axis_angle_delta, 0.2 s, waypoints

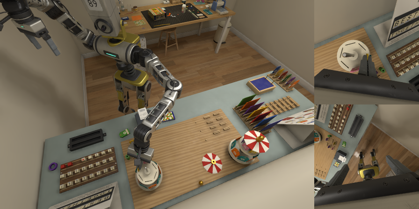R 397 -66 566, 0 0 -100, 0 -100 0, 110. L 593 464 195, 45 5 -89, 11 -99 0, 1. Base. Camera 682 620 921, -51 -27 -82, -44 90 -2

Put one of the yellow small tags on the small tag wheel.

right position: 0.1 0.0 0.0
left position: 0.2 0.0 -0.3; rotation: -0.07 1.00 0.03 2.3; gripper: 0.0
base: 0.0 0.0 0.0
